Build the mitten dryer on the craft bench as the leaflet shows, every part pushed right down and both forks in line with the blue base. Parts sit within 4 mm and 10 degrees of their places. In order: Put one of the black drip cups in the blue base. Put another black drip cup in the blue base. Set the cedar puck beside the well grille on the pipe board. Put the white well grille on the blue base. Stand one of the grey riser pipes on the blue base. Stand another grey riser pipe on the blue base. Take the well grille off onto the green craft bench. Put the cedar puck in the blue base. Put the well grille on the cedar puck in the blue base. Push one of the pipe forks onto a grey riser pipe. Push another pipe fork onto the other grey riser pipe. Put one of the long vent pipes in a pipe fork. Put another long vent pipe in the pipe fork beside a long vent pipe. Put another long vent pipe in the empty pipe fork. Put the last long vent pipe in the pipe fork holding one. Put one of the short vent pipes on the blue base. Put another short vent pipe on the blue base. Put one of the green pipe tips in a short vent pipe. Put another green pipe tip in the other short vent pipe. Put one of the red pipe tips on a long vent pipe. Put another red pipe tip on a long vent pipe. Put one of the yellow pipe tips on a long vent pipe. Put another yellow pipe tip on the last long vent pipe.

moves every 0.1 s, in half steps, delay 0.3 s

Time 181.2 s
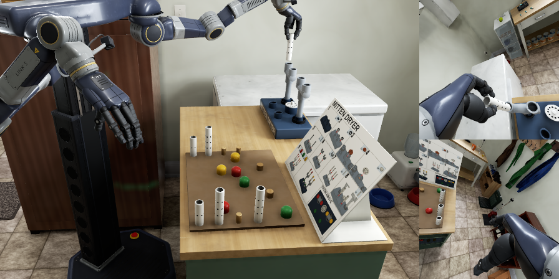C529 R451597433500600500585500448096t515488623i521606624m504606625r487607622l472604602e371597445 L596600675499600499413499451017t516471624i524441625m506438625r490457556l478458551e505583650

hold
hold
hold
hold
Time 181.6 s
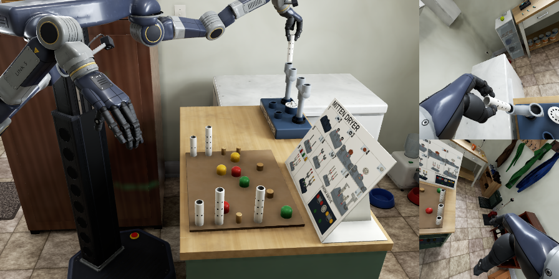C529 R451597434500600500585500448096t515488623i521606624m504606625r487607622l472604602e371597445 L597602676500600500413500451017t516471624i524441625m506438625r490457556l478458551e505584650

L496498499
L494496497
hold
Lt499487497
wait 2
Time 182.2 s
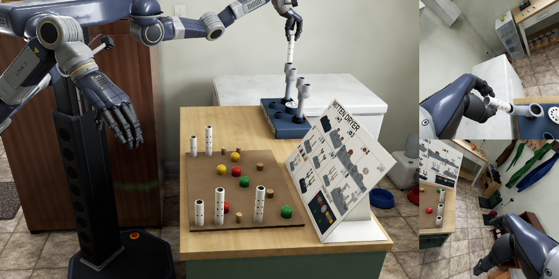C529 R451597433500600500585500448096t515488623i521606624m504606625r487607622l472604602e371597445 L597601676500600500413500451017t516471624i524441625m506438625r490457556l478458551e504584650

L494506497
L494514494
L494518497
L496520499
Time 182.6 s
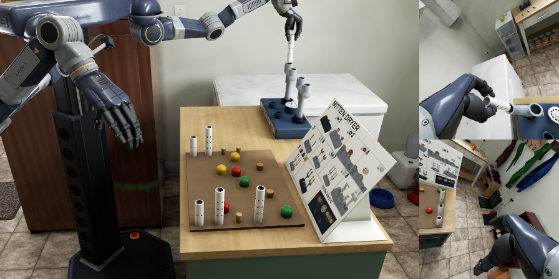C529 R451597433500600500585500448096t515488623i521606624m504606625r487607622l472604602e371597445 L597602676500600500413500451017t515471624i524441625m506438625r490457556l478458551e504585650

L497518497501500501500
L498518493504500501500
L500516492504500501500
L498514493504500501500
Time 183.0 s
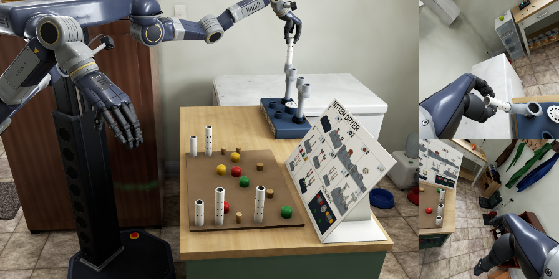C529 R451597433500600500585500448096t515488623i521606624m504606625r487607622l472604602e371597445 L596606675500600500413500451017t515471624i524441625m506438625r490457556l478458551e503588651

L496508496
L496502499
hold
hold
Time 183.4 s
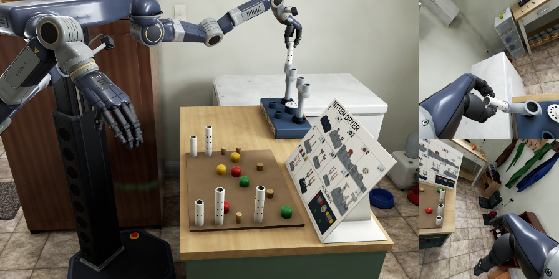C529 R451597433500600500585500448096t515488623i521606624m504606625r487607622l472604602e371597445 L596610674499600503413500451017t515471624i524441625m506438625r490457556l478458551e503591650

hold
L499498499t500493498i499502500m500505498
L497500500t500499500i500501500m500501500
Lt500502500i500499500m500499500
Lt500503500i500497500m500497500
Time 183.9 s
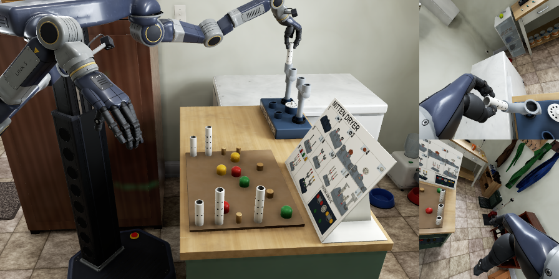C529 R451597433500600500585500448096t515488623i521606624m504606625r487607622l472604602e371597445 L596610674498600504413500451017t515471624i524440625m506438625r490457556l478458551e503591650

Lt500503500i500496500m500496500
Lt500507500i500490500m500491500r500501502l500501501
Lt500506500i500490500m500491500r500502504l501503503
Lt500504500i500492500r500501503l500501504
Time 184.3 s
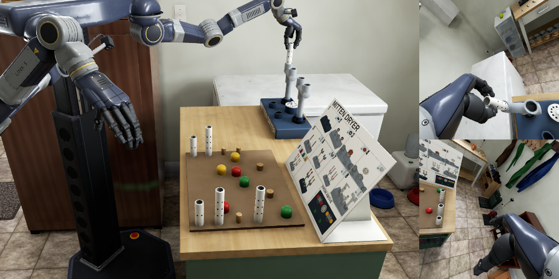C529 R451597433500600500585500448096t515488623i521606624m504606625r487607622l472604602e371597445 L596610674498600504413500451022t515474624i524438625m506436626r490457556l478458551e503591650

L497490500t500502500i500495500m501497500r500501506l500501503
L497466500l501501505
L493442493500502500500r500501505e504462501
L478426476500506500500r500500502l501500504
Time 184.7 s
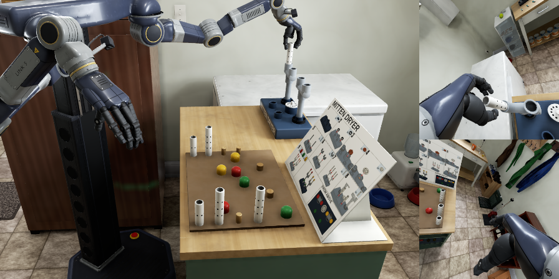C529 R451597433500600500585500448096t515488623i521606624m504606625r487607622l472604602e371597445 L596610674498600504413500451038t515480624i524427625m506426626r490459560l478460554e503591650

L462430458500514500500r500500502l500500502
L445464436499524499500
L433504422497532500500
L432526424499536501500
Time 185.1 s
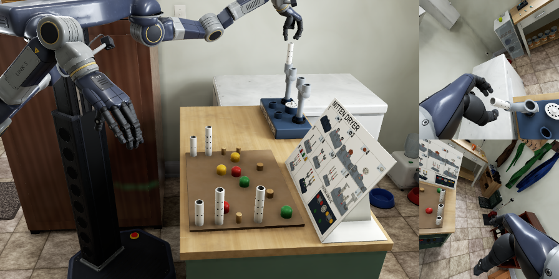C529 R451597433500600500585500448096t515488623i521606624m504606625r487607622l472604602e371597445 L593596669499600504410501456040t515481624i524426625m507426626r490460565l479461559e503586652

L436534428499538501500e466564512
L441536432499540501500e468558508
L443536435497540503500e473552502
L446534438497538503500e474548498
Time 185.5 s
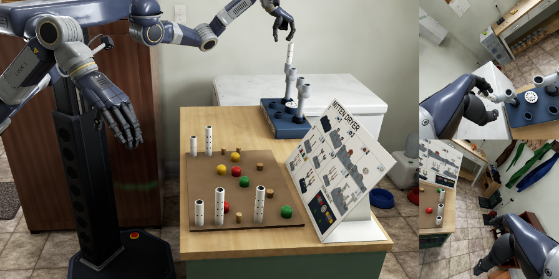C529 R451597433500600500585500448096t515488623i521606624m504606625r487607622l472604602e371597445 L579599653501600504402501480040t515481624i524426625m507426626r490460566l479461560e496600656

L448532439499538501500e476544496
L451530442499538501500
L451530444499538501500
L452528446497538500500
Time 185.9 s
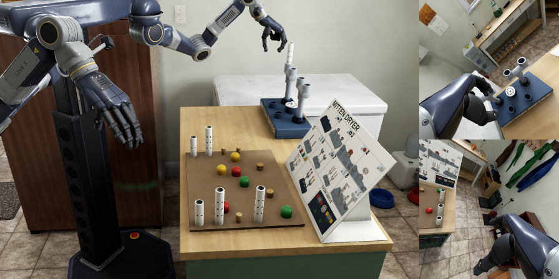C529 R451597433500600500585500448096t515488623i521606624m504606625r487607622l472604602e371597445 L568607639501600503400501509040t515481624i524426625m507426626r490460566l479461560e490611656

L454528447499538501500
L454528447499538501500
L455528446499538501500
L455528449499538501500e484524490
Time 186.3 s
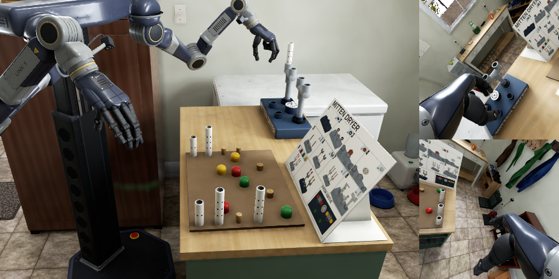C529 R451597433500600500585500448096t515488623i521606624m504606625r487607622l472604602e371597445 L557613627502600503407500537040t515481624i524426625m507426626r490460566l479461560e485619654

L455528449499538501500e484522490
L455526449499536501500
L455526449499536501500e487520488
L455526449499538501500e482510502
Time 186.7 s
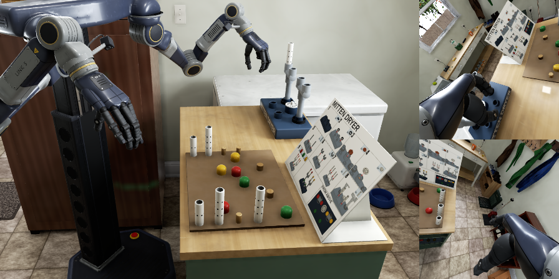C529 R451597433500600500585500448096t515488623i521606624m504606625r487607622l472604602e371597445 L549619617502600502419500559040t515481624i524426625m507426626r490460566l479461560e482624652

L455528449499538501500e484510502
L455528449499538501500e489516492
L452528446499538501500
L452528443499536501500e491514489
